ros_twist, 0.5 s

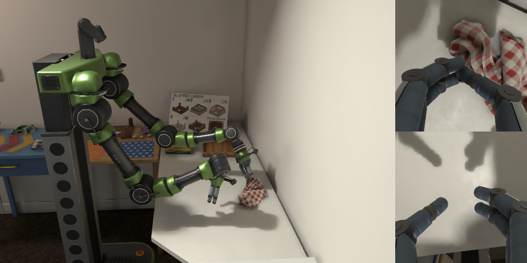R 559 -176 70, -15 10 -98, -26 -96 -6, 33, tips 0 -26 146, 12 25 147, -12 25 147. L 758 7 69, 27 8 -96, 28 -96 0, 0, tips 0 3 142, 12 -4 144, -12 -7 145. Base. Camera 427 -1431 914, 5 92 -38, 100 -5 0

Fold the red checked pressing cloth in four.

right_twist: {linear: {x: 0.000, y: 0.000, z: 0.000}, angular: {x: 0.00, y: 0.00, z: 0.00}}
right_gripper: {position: 0.033}
right_thumb: {thumb_x: 0.000, thumb_y: 0.000, thumb_z: 0.000}
right_index: {index_x: 0.000, index_y: 0.000, index_z: 0.000}
right_middle: {middle_x: 0.000, middle_y: 0.000, middle_z: 0.000}
left_twist: {linear: {x: -0.029, y: 0.004, z: 0.063}, angular: {x: -0.10, y: -0.10, z: 0.10}}
left_gripper: {position: 0.000}
left_thumb: {thumb_x: 0.000, thumb_y: 0.000, thumb_z: 0.000}
left_index: {index_x: 0.000, index_y: 0.000, index_z: 0.000}
left_middle: {middle_x: 0.000, middle_y: 0.002, middle_z: 0.000}
cmd_vel: {linear: {x: 0.000, y: 0.000}, angular: {z: 0.000}}
